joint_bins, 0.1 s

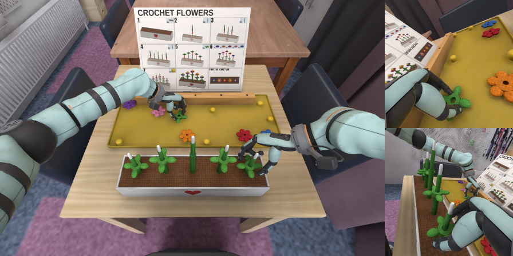R joints 47 82 -43 129 116 -48 22, 386 -147 845, -37 37 -85, 69 72 1, 28, tips 13 12 105, 13 67 105, 5 37 62. L joints 76 35 -61 62 112 -59 -1, 628 49 747, -22 -17 -96, -63 78 0, 12, tips 13 -22 104, 13 -56 105, 5 -37 55. Torso joints 154. Base. Head 0 40. Camera 204 -1 1254, 58 0 -81, 0 -100 0

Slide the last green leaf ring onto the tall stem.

128 129 128 128 129 128 127 86 128 128 128 128 128 128 128 128 128 128 128 128 128 128 128 128 0 128 128 128 128 128 128 128 128 128 128 128 128 128 128 128
